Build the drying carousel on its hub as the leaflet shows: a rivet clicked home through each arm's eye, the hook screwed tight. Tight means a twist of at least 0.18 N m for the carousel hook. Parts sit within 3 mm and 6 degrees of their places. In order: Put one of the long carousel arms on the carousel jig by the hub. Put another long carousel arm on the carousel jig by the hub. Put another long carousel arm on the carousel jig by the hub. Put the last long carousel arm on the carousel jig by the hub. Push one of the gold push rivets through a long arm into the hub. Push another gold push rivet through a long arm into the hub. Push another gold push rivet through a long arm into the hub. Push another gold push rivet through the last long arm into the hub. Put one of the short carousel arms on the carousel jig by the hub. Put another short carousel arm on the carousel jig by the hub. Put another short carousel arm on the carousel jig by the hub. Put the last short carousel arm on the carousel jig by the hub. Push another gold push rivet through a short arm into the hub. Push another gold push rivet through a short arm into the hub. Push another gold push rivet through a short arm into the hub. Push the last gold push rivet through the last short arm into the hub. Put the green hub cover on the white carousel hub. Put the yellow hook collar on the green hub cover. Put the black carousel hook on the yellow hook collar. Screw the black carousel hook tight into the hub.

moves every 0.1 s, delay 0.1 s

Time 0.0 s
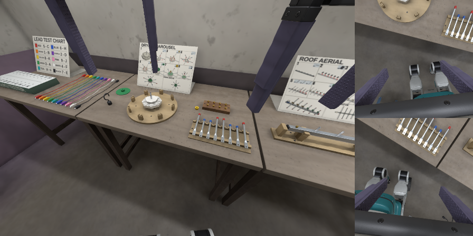C543 R546537289500600500600500509128e604481242 L466531314500600500600500508128e412498275

hold
B500500504
B500500514
B500500528
L499500500 B500500541
R499500500 B500500552
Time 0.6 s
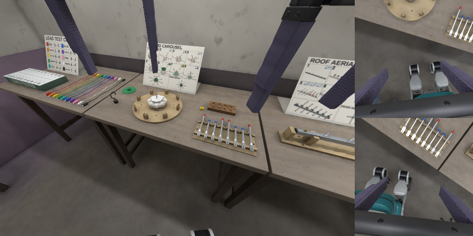C543 R546537289500600500600500509128e604481240 L466531314500600500600500508128e413498277

L499500500 B500500561
R499500501 B500500568
L499500499 B500500573
B500500574
B500500572
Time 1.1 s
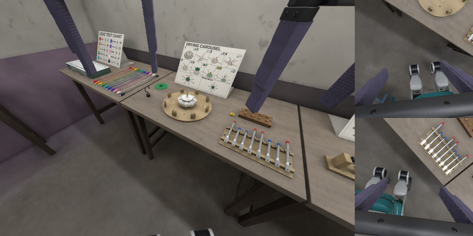C543 R546537289500600500600500508128e604481239 L466531314500600500600500508128e414498278

L500500500 B500500568
B500500562
B500500553
B500500542
L501500500 B500500529
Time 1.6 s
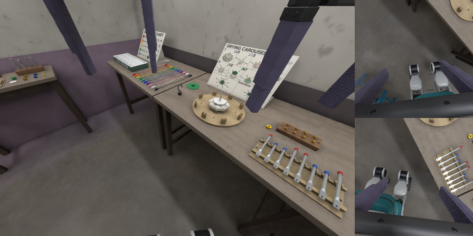C543 R546537289500600500600500508128e604481240 L466531314500600500600500508128e413498277

R501500499 B500500515
L502500501 B502500504
B509500500
B518500500
B528500500
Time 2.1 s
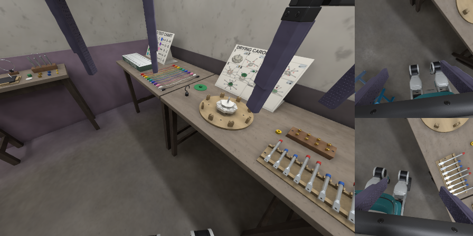C543 R546537289500600500600500509128e604481241 L466531315500600500600500508128e412498275

B537500500
B546500500
B552500501
B558500501
L500500500 B562500500
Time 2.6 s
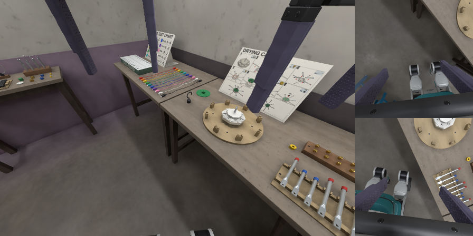C543 R546537289500600500600500509128e604481242 L466531315500600500600500508128e412498276

B565500500
B567500500
B568500500
B567500500
B565500501
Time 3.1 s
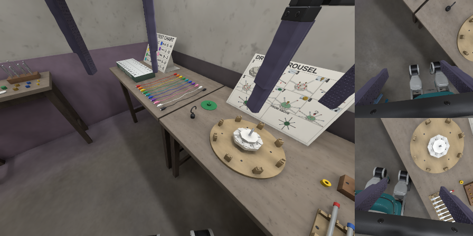C543 R546537289500600500600500508128e604481238 L466531314500600500600500508128e412498272

B561500501
B556500500
B550500500
B543500500
B535500500
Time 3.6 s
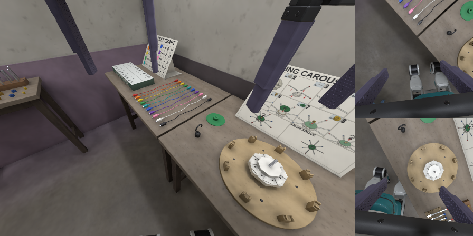C543 R546537289500600500600500508128e604481239 L466531314500600500600500508128e412498273

B526500500
B516500500
hold
B501500495
B500500486
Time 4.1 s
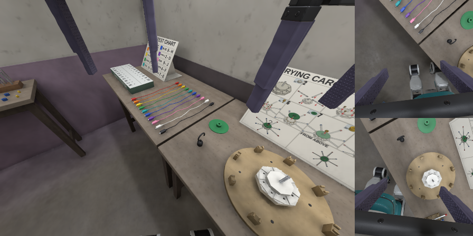C544 R546537289500600500600500508128e604481241 L466531314500600500600500508128e412498275

B500500475
B500500465
R501500499 B500500455
L501500500 B501500447
R501500500 B501500439
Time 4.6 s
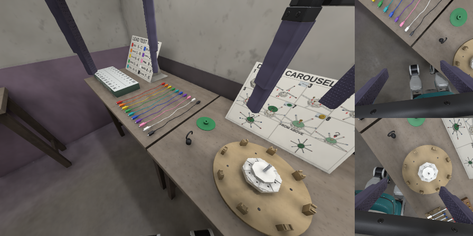C543 R546537289500600500600500509128e603481244 L466531314500600500600500508128e411498274

R501500500 B500500433
B500500428
B500500424
B500500422
B500500422
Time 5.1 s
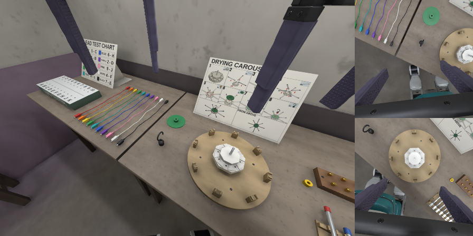C543 R546537289500600500600500508128e603481245 L466531314500600500600500508128e410498273

B500500422
B500500425
B500500429
B500500434
B500500441
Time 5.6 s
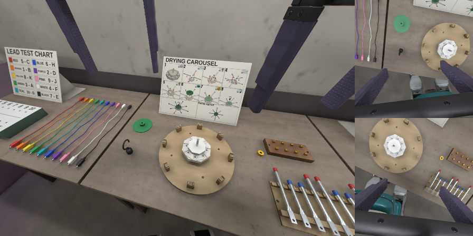C543 R546537289500600500600500508128e603481244 L466531314500600500600500508128e411498273

B500500449
B500500457
B500500467
R499500500 B500500477
L499500500 B500500488
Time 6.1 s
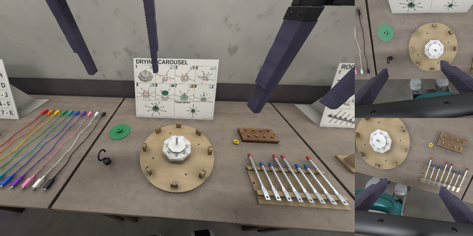C543 R546537289500600500600500509128e604481242 L466531314500600500600500508128e412498275

R499500501
L499500500
hold
hold
hold
hold
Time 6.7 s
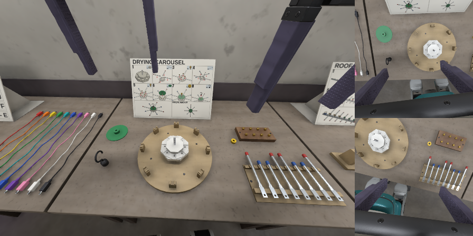C543 R546537289500600500600500508128e604481242 L466531314500600500600500508128e412498275

R502500500500501500500
R506500501501502500500
R511499501502504500500e506503492
R516499501502506500500e507503488
R520500501502507501500e509505485
R523501501502508501500e512507484
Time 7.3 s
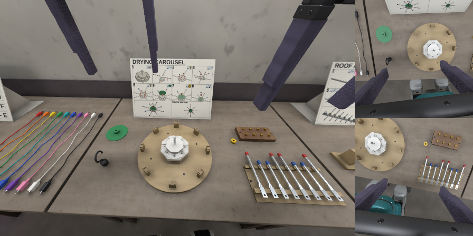C543 R551537290500600502600500503128e606482239 L466531314500600500600500508128e412498275

R526501500502509501500e513509482
R529502499502510502500e515512480
R531504498502511502500e516515479
R531507496502511503500e517518479
R531510495502511504500e518521479
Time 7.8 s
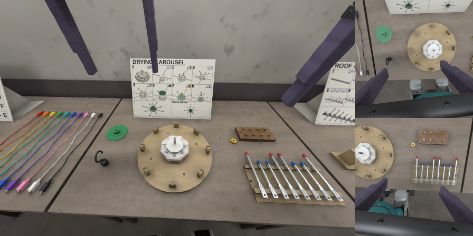C543 R565538290496600506599505485128e614489229 L466531314500600500600500508128e412498275

R530513494501511504500e518523480
R527517493500510505500e517526483
R523520493499508505500e517529485
R519523493499507505500e516531489
R514525494499506506500e515533492
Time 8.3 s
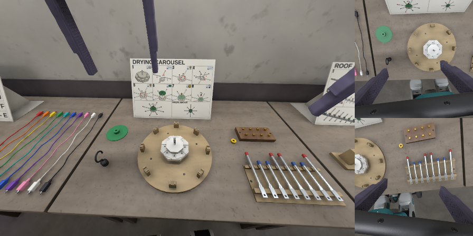C543 R581546286488599509593515467128e625504218 L466532314500600500600500508128e412498275

R508527496498504506500e514534497
R503528497497502505500e513533503
R498528498497500505500e511533508
R493528499497498504500e510532512
R489527501497496503500e508531517
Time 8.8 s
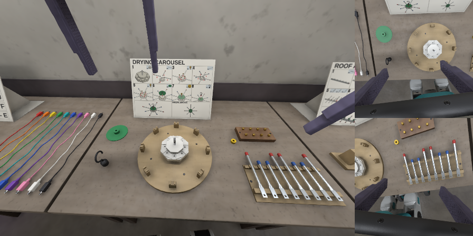C543 R584561284476597507588524460128e632523217 L466531314500600500600500508128e412498275

R485524502498495501500e506528521
R484522502498494500500e504524523
R483520503498493499500e503519525
R482518502499492498500e501516526
R482515502500491497500e499511526
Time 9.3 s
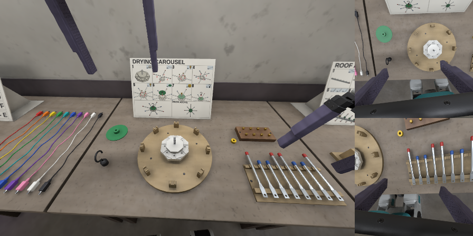C543 R576574285474597500591525468128e635536229 L466531314500600500600500508128e412498275

R484513502500492496500e498507526
R486511503500492495500e496505526
R488510502501492494500e496499523 Le498498500
R491508502501493493500e496495520 Le499499499
R492506502502493493500e495494519
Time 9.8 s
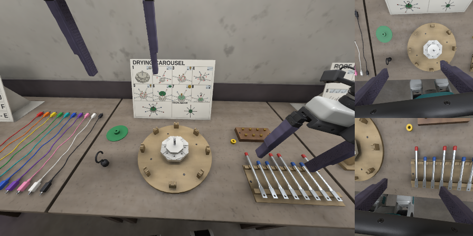C543 R568582286482598496597517483128e634541242 L466532314500600500600500508128e412498275

R494505502502494493500e495494516
R496505501502495494500e496494513
R498503501502496495500e495494511
R499502501501497495500e497494509
R499502501501498496500e497494507
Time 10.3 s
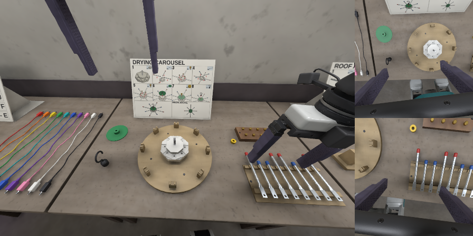C543 R565584287495600499600505494128e631537251 L466532314500600500600500508128e412498275

R499501501501498497500
hold
hold
hold
R500504500500500500482 L491505501500501500500e492500497
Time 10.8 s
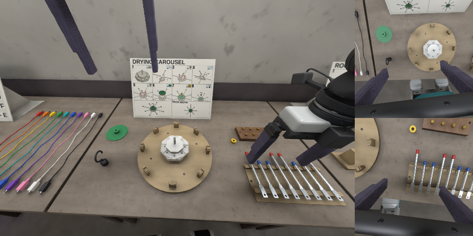C543 R565584288500600500600500497128e630535254 L466531314500600500600500508128e412498275

R500507500500500500465 L482510503500502500500e484499493
R500509500 L477513505500502500500e481498489
R500511500500500500460 L476515506500502500500e481496487
R500514499500500500462 L473517507e480497485
R500514499500500500466 L468519507500502500500e478503487
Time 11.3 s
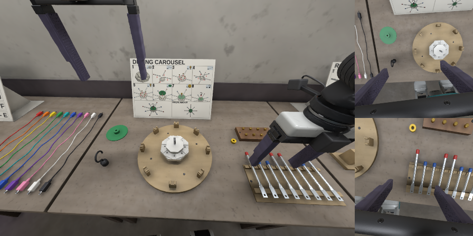C543 R565588288500600500600500497091e630536253 L457537316500600500600500505128e405497271

R501514500 L465520508500502500500e477510491
R501514501500500500482 L464521509500502500500e477514494
R501513500 L465522508e479515494
R500511500500500500483 L466522507500502500500e480515494
R500509500 L466523507
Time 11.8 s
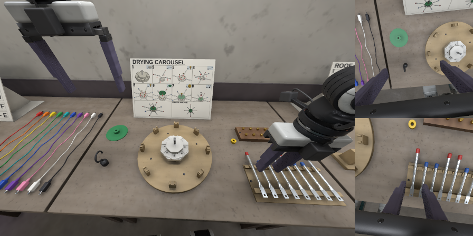C543 R565596287500600499600500497039e631538252 L439548321500600500600500502128e392502266

R499507500 L466523507500502501500
R500504500 L469521507500502501500
L473517507500502500500
R500500500 L477513506500502500500
L481510505
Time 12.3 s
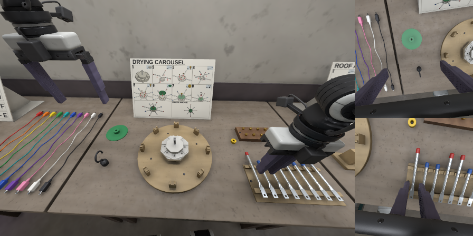C543 R565599287500600500600500497022e631539252 L421560324500600500600500498128e383511262

L489506503
hold
hold
L500500500
R500501500500500500503
R500506500
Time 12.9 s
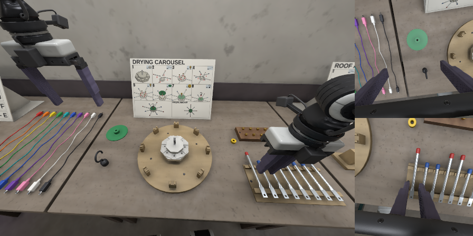C543 R565599288500600500600500497022e631539252 L416563326500600500600500497128e382513262

R500512500
R500517500500500500495
R500520500500500500494
R500520501
R499520501
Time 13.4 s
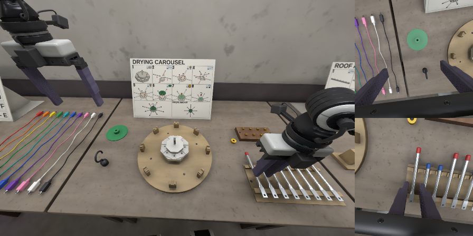C543 R565606288500600499600500497025e631540252 L416563326500600500600500497128e381513262

R499517500
R499513499
R499507500
hold
hold
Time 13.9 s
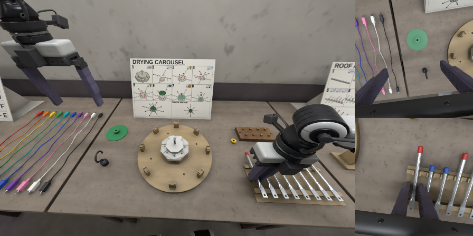C543 R565614288500600499600500497019e631542252 L416563326500600500600500497128e381513262

hold
R500500500501500500480
hold
hold
hold
hold
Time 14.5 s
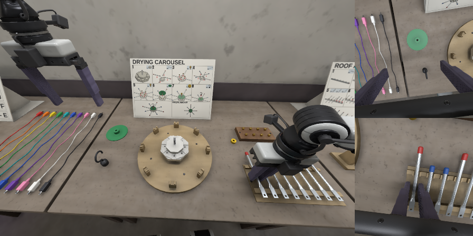C543 R565614288500600500600500497019e631542252 L416563326500600500600500497128e381513262

hold
hold
hold
R500489501
R499479502
R498473502
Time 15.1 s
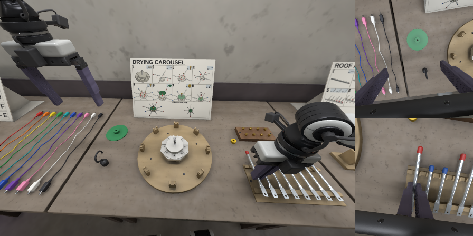C543 R565611288500600501600500497007e631542252 L416563326500600500600500497128e381513262

R495472503
R487475509
R478481516e485488533
R471491522e479488540
R467498526
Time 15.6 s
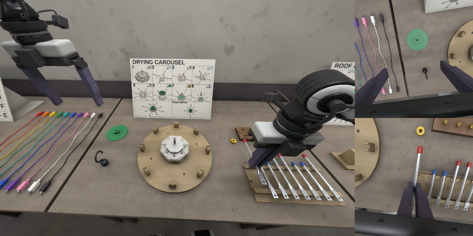C543 R557598293500600500600500497007e627537261 L416562326500600500600500497128e381513262

R464500526
R463499527
R462499528
R462500528
R461501528
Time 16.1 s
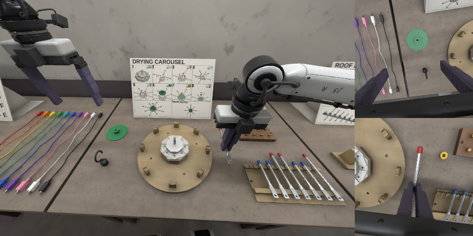C543 R537598308501600499600499496007e610534283 L416562326500600500600500497128e382513262

R461501529e462496526
R461501528e462496523 Le500497499
R461500527e461498520
R462500526e461499517
R464500526
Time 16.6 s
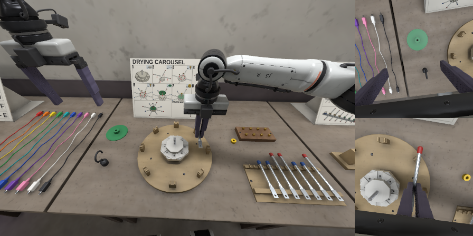C543 R515598323500600499600499497007e589532297 L416562326500600500600500497128e382512261

R467499524
R470499522
R474501521
R478504519
R485509514
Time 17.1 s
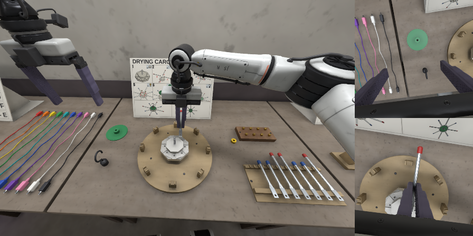C543 R499598335500600499600500497007e568533303 L416562326500600500600500497128e382512261

R491513508
R497509503
hold
R500500500
hold
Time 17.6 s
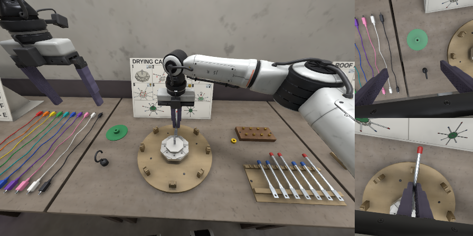C543 R495602338500600500600500497007e563535304 L416562326500600500600500497128e382512261

R500501500
R500503500
R499505500
R499507500
R499508500
R499507501
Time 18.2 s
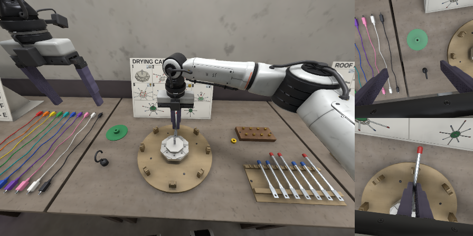C543 R495605338500600500600500497007e562536304 L416562326500600500600500497128e382512261

R499506501
hold
hold
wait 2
R500500499
R500501499
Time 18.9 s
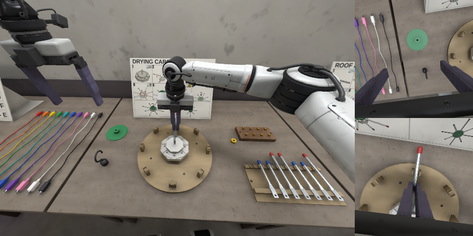C543 R494607338500600500600500497007e562537304 L416562326500600500600500497128e382512261

R500502500
R500503500
hold
R500499500
R500499500
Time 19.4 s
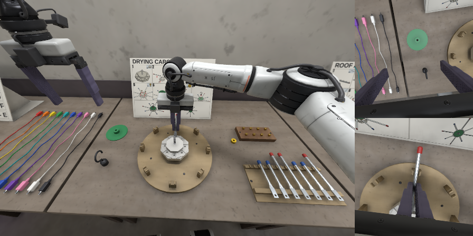C543 R494607338500600500600500496007e562537304 L416562326500600500600500497128e382512261

hold
hold
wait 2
R500500499
hold
hold
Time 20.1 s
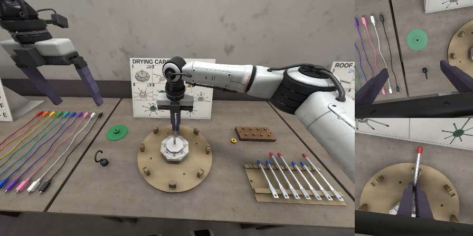C543 R494607337500600500600500497007e562537304 L416562326500600500600500497128e382512261

hold
hold
R501500500
hold
R501500500
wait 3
R500500501
R500501501
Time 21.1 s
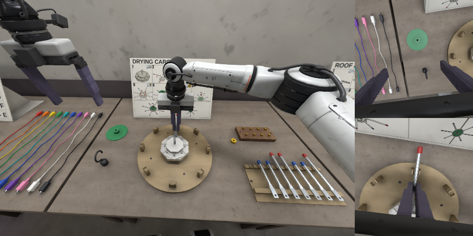C543 R495607337500600500600500497007e563537304 L416562326500600500600500497128e382512261

R500502501
R501503500
hold
R500500500
R501500500
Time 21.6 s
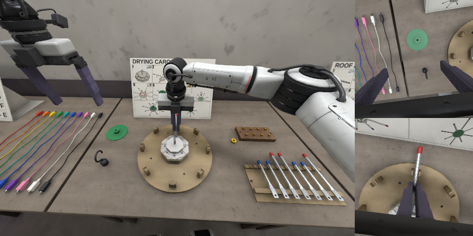C543 R495607338500600501600500497007e563538304 L416562326500600500600500497128e382512261

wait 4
R501500499
hold
R500500499
hold
hold
R501500499499500500514
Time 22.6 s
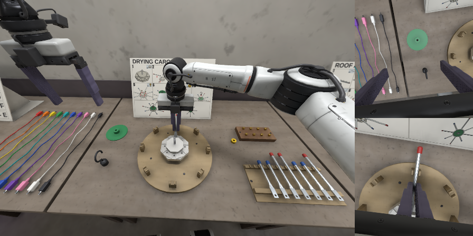C543 R495607337500600500600500497007e563537304 L416562326500600500600500497128e382512261

R501500499499500500512
hold
R500500500
hold
hold
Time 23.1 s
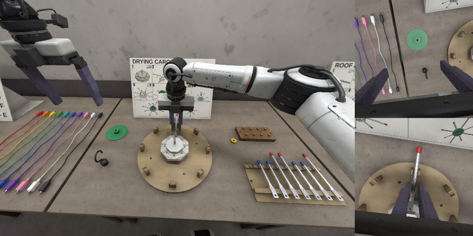C543 R495607337500600499600500497019e563538304 L416562326500600500600500497128e382512261

hold
hold
R500491501
R501482500
R507479497
R514482493
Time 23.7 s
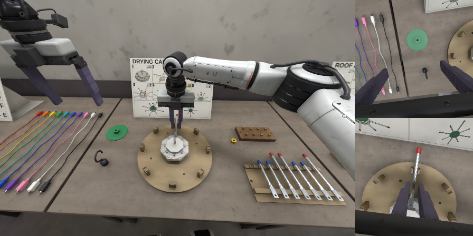C543 R495602337500600500600500497019e563536304 L416562326500600500600500497128e382512261

R521489489
R526496486
R530499484
R532500483
R534501482
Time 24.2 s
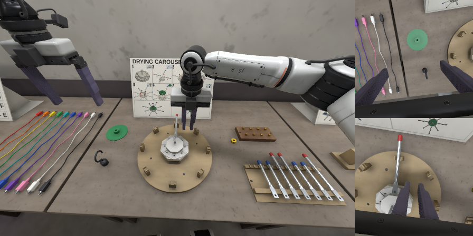C543 R509598330500600500600500497019e577533301 L416562326500600500600500497128e382512261

R536501481
R537501480
R539501479
R540500479
R541500479
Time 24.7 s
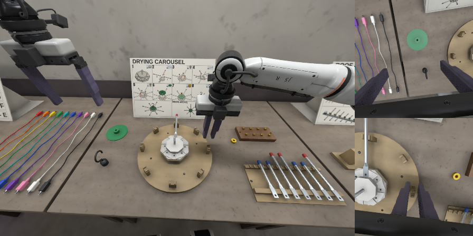C543 R529599320499600500600501497019e597534293 L416562326500600500600500497128e382512261

R540499478e536499471
R539499476
R539502476
R540505477
R540503478
